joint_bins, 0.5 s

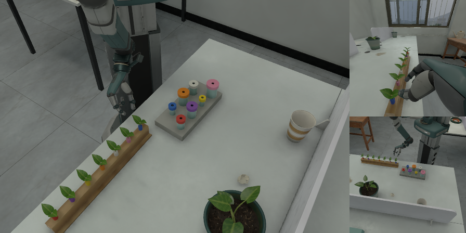R joints 22 83 134 -90 54, 394 -94 144, 58 29 -76, 47 -88 3, 15, tips 15 26 125, 15 68 126, 6 44 75. Torso joints 858. Base. Camera 1124 -114 938, -62 17 -76, 26 97 0

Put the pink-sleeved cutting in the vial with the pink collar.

134 144 84 150 146 39 128 128 128 128 128 128 128 128 128 128 128 128 128
